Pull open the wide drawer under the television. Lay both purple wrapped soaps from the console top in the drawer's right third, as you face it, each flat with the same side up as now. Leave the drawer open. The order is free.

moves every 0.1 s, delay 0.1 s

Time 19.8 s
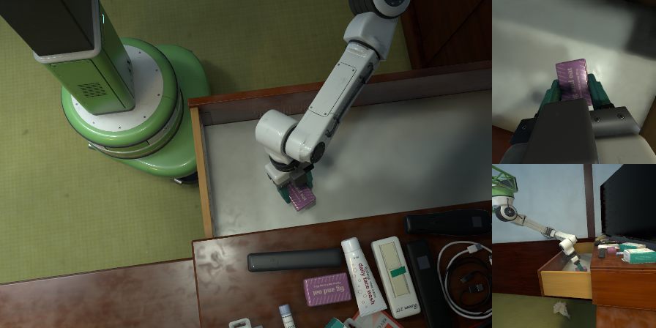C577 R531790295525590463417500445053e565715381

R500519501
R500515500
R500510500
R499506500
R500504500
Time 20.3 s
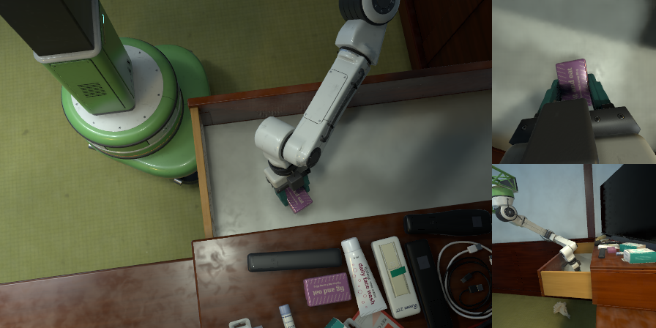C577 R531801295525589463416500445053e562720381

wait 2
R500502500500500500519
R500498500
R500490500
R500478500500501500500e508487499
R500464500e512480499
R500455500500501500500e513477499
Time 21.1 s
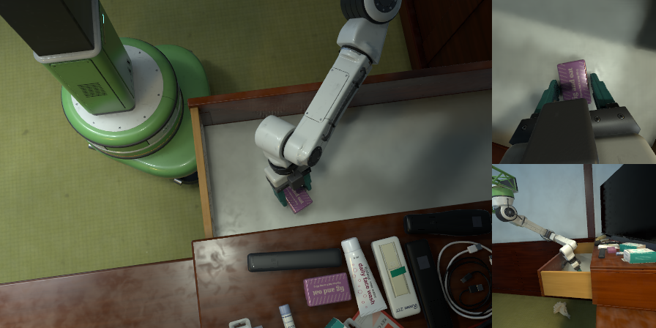C577 R531797295524589463416500446066e563718381

R500450500500501500500e513476499
R500448499500502500500e513475498
R500448499e512474497
R500448499500502500500e510473496
R500448496500502500500e509472495
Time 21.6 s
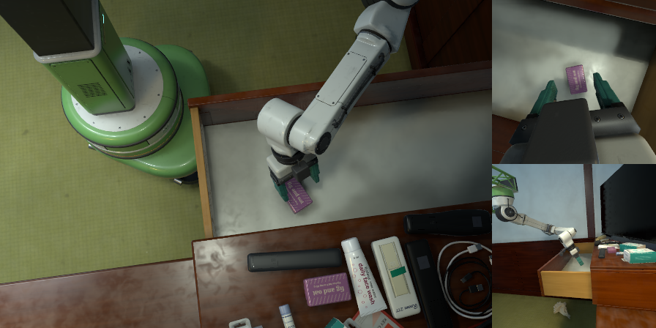C577 R531771295523589462415500448072e570705380

R501449491500503500500e507472492
R503451484500505500500e504472489
R504454477500507500507e502472487
R506460469500509500500
R506466462500510500513
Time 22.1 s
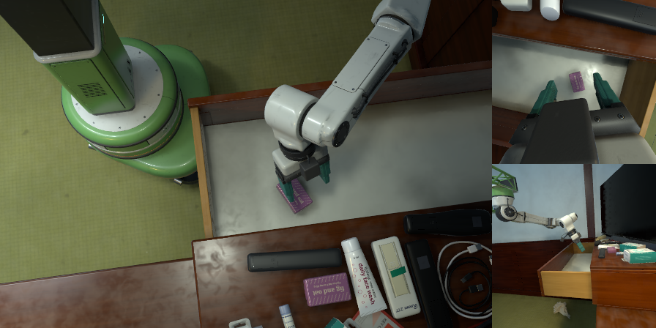C577 R532745289520589460411500454072e573690376

R508473456499511500500
R508480453499512500519
R509487452499512499500e487491476
R508491453499511499506e485492475
R507495461499509500500e486496479
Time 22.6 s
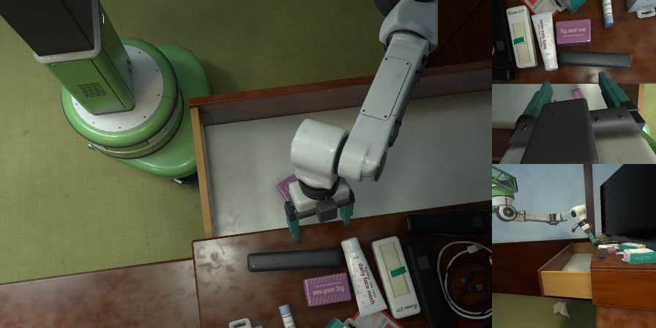C577 R536732266512589457404500473091e568683365

R505497472499507500500
R503499484499504500500
R501500492499502500500
R501500497
hold
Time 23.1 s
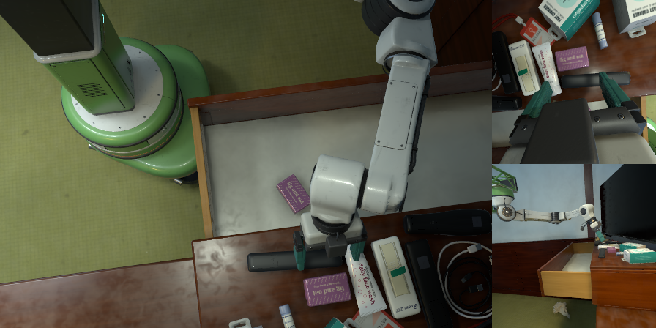C577 R538730253507589455401500484093e563682357

hold
hold
R501506492
R503513484
R503521477500501499500
R504523474
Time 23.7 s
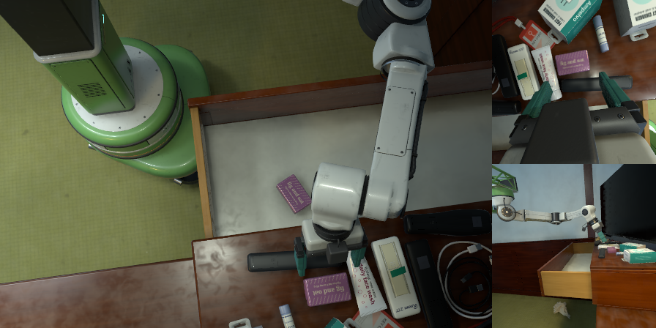C577 R539733250507589455401499484093e561683355

R503524477
R503521484
R502516490
R500513493
R498510494
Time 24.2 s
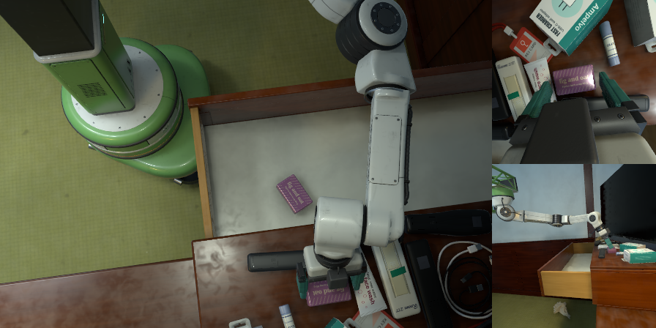C577 R540744240507589455401500485093e552689347

R497509494500500500500
R498509494
R499510495
R499506497
hold
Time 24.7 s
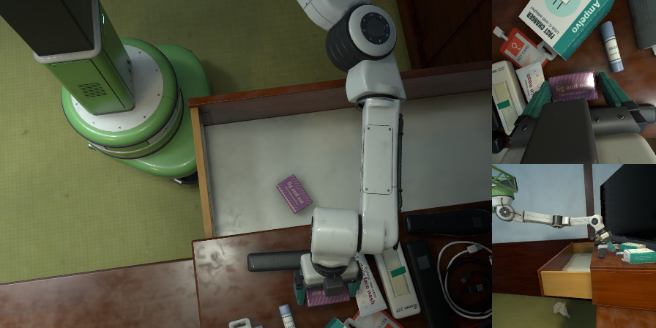C577 R539750237507589455401500485093e549691345

hold
R500499500500500500460
R500500500500500500460
R500500500500500500460
hold
R500499501500500500460
R500499501500500500490
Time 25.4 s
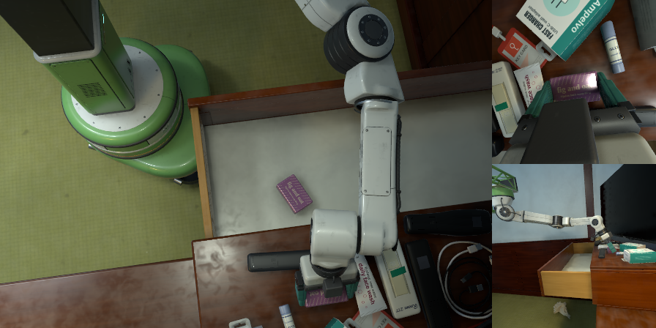C577 R539750236507589455401500485086e548691344

R500498500500500500490
R500490499500500500490e502492500
R500481500e504487499
R500470500e505484500
R500465500e505482500
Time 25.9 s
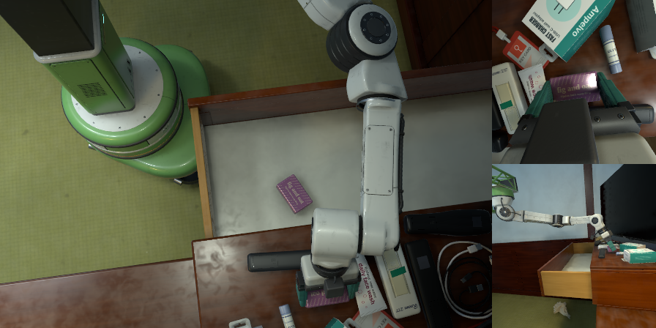C577 R539746236507589455401500485085e549689344

R499467500
R499475500
R500486500
hold
hold
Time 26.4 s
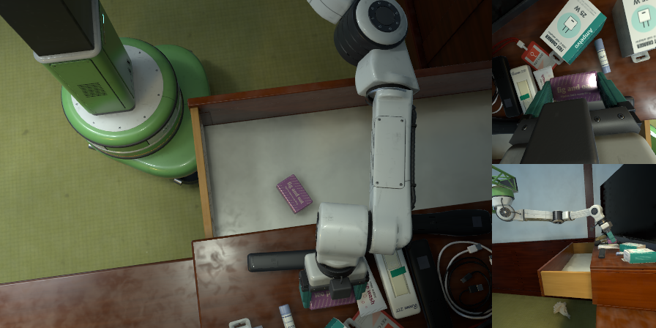C577 R539733236507589455401500485085e551682344

hold
R493500510500502500500
R486500521500505500500
R478501533500508500500
R472501540500510501500e524506526
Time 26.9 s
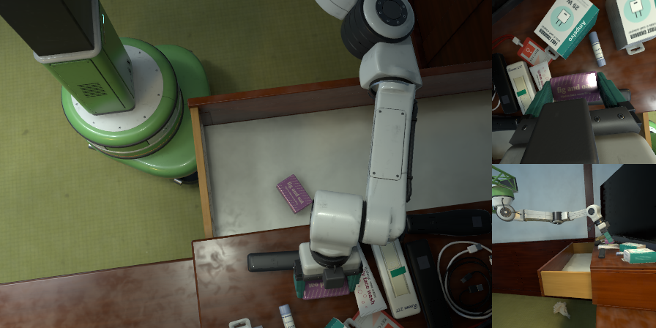C577 R536733242505589454401500489085e554683347

R469501546500511501500e524504528
R468500548501512500500e521504527
R467501548501512500500e517506524
R467503548501512500500e515506523
R468508547501512501500e513510523
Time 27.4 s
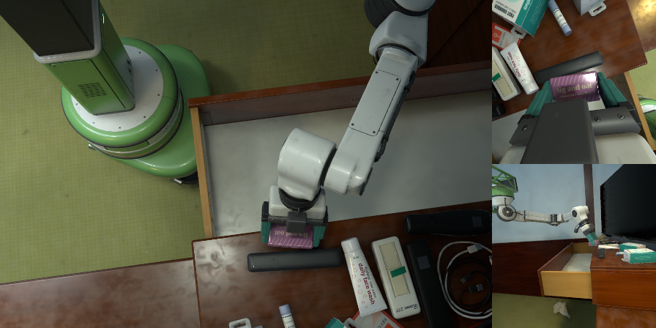C577 R519733266496589454400501509085e565686361

R469514546501512501500e510512521
R473525540500512500500e507517519
R477537534500511500500e503523517
R484547523501509500500e499528514
R490551514501508500500e496529512
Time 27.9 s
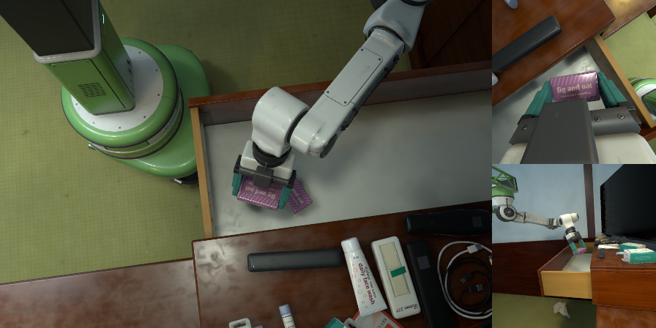C577 R506746286487589456404500529085e570693372

R495554507500506500500e494528510
R498555503500505500500e492528509
R499556501500504500500e490528507
R499556500500504500500e489526505
R499554501500504500500e488525504
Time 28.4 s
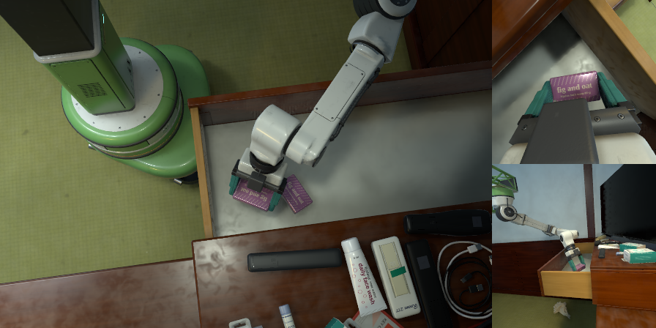C577 R504778289482589458408500539085e565711377

R500550501500504500500e488522503
R500541501500503500500e490518502
R500530500499502500500e492513501
R499522500
R500516500
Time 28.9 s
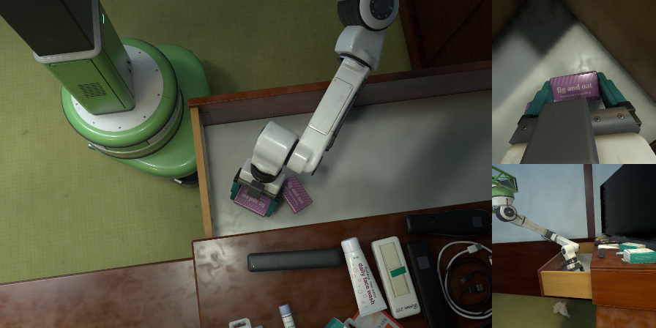C577 R503798289480589458410500544085e560720378

R500511500
R501506500
R500503500
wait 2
R500502501500500500510
R500498501
R500489501
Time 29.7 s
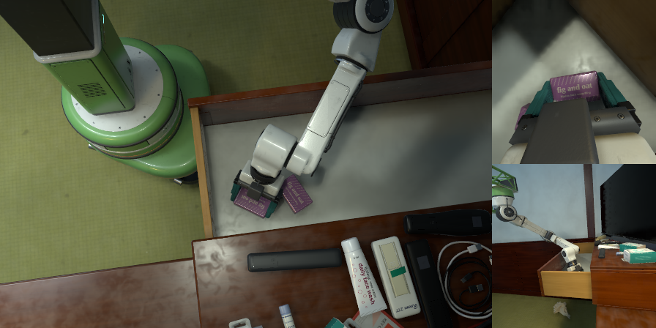C577 R504801289480589459410500544085e559721378

R500476500
R500462499e512481498
R500452499e514475497
R500446500e515473497
R502445501e514473498
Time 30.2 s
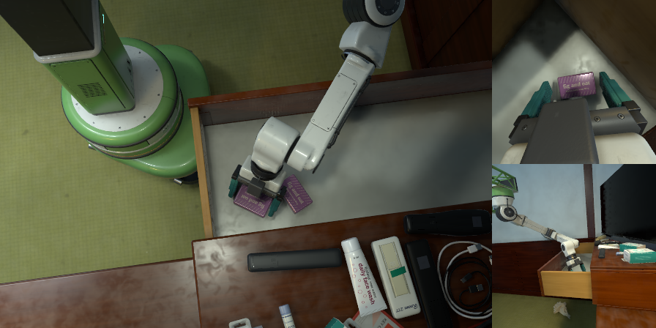C577 R504787289480589458410500544094e563714378

R505445501e514471498
R510446501e514470501
R515448502e514472505
R520449502e515471509
R525452503e514473512
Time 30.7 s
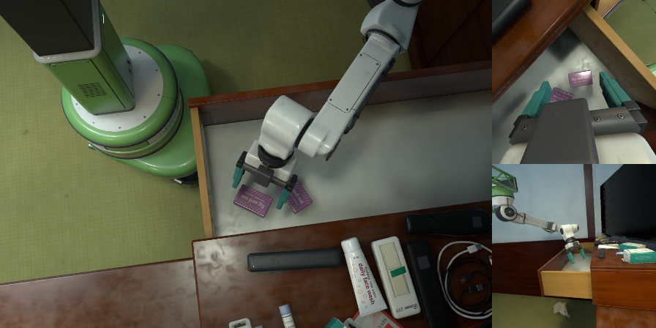C577 R508758290480589458410500544094e571699378

R527457503e513475514
R524466503e510481513
R519476502e507488511
R511487501e504494507
Re501496501
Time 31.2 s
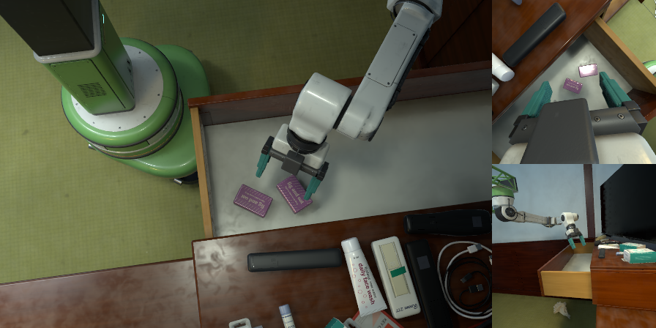C577 R520738291480589458410500544094e577688384

hold
hold
hold
hold
hold
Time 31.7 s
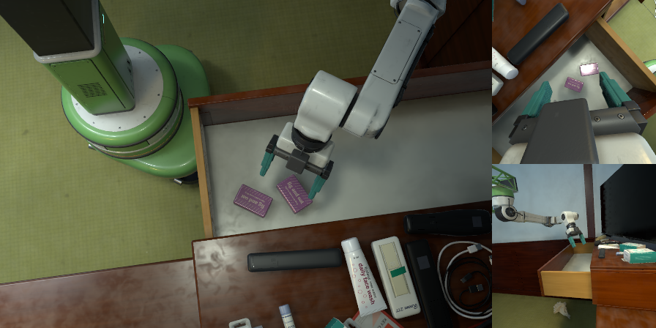C577 R521737291480589459410500544094e577687385

hold
hold
hold
hold
hold
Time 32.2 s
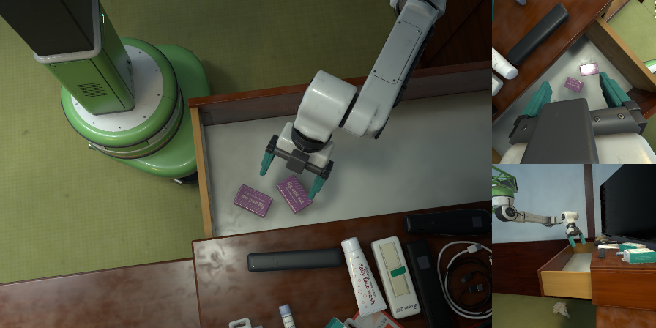C577 R521737291480589459410500544094e577687385

done
